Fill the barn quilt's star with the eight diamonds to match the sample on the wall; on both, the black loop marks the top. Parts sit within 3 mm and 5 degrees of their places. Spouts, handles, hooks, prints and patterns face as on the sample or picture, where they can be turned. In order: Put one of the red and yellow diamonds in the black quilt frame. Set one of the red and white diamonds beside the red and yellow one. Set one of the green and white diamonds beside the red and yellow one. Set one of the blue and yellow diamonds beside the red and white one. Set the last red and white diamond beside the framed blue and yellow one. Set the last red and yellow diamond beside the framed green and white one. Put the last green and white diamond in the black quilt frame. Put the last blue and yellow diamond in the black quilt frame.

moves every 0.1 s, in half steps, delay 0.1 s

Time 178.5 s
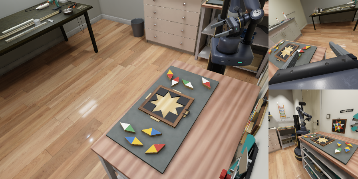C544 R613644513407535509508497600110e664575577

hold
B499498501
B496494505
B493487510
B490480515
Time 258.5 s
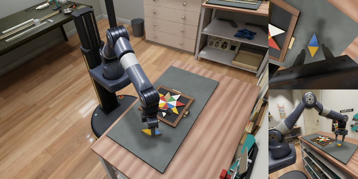C544 R507697379500600500514500401057e473604449

R500518503
R500522503
R499522504
R498520503
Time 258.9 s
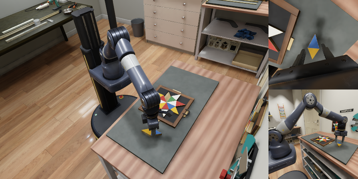C544 R507701379500600500515500401057e474605448

R499512502
R499506502498500499474
hold
hold
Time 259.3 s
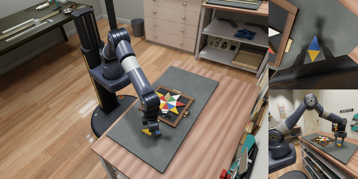C544 R507704379500600500515500401057e474606447

hold
hold
hold
hold
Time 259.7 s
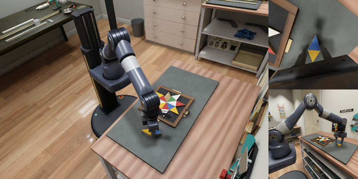C544 R507704379500600499515499401048e474606447

hold
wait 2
R498492499
R498482499
R500468500496498499500
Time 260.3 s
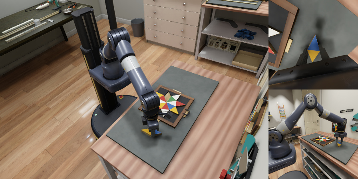C544 R507704379500600499515499401040e474606447

R501456506494496498500
R506452519494490498500
R515454536496478499500
R527464560497460500500
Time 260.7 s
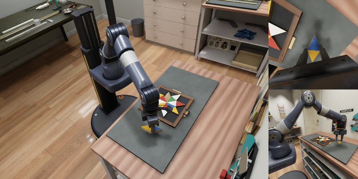C544 R508695381501600496518496402040e473601452

R537474583500444500500
R543486600502434501500
R545494606502430504500
R547498608502426504500
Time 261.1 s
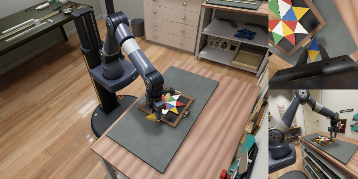C544 R515690397502600496554495416040e474592463

R547500608502426501500
R547502608502424501500
R546506605502424501500
R544512601502426501500
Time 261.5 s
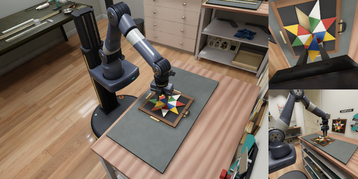C544 R525690420502600497590497457040e476587475

R539516592502432501500
R528518569503448502500
R520516547503466502500
R509514524503482502500
